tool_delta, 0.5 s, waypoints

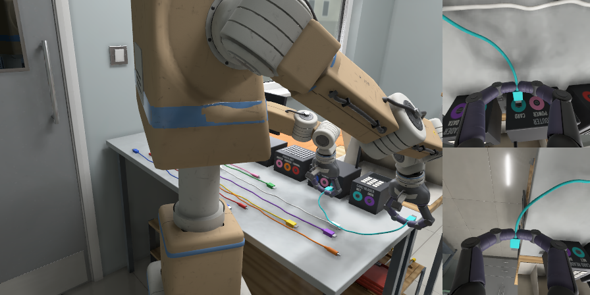R 499 500 760, 24 96 16, -66 4 75, 1, tips 0 -10 130, 0 8 130. L 357 540 998, 17 96 24, -65 -7 76, 1, tips 0 10 130, 0 -7 130. Base. Camera 1373, 1 36 93, 100 -2 0

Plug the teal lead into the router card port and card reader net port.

R500500500500500500499t500504497i500493496 L487499503500500501499t500496498i500507496 B500500500
